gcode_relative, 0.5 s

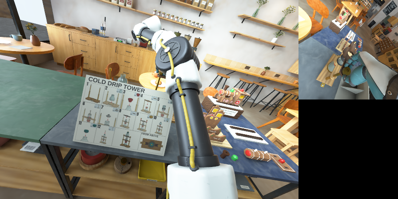R 429 -653 1069, 1 0 -100, -87 -50 -1, 24, tips 15 26 125, 24 65 125, 7 65 126, -10 43 56, -22 42 51. Base. Head -57 23. Camera 182 -83 1238, 37 -77 -51, -81 -54 23

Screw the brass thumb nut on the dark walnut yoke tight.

G91 G1 X-2.3 Y0.4 Z-0.5 A0.0 B-0.1 C24.0 S30.3
M100 (thumb) 0.7 -4.5 0.2
M100 (index) 0.1 3.8 0.2
M100 (middle) 0.2 4.5 -0.5
M100 (base) -0.1 0.0 0.0
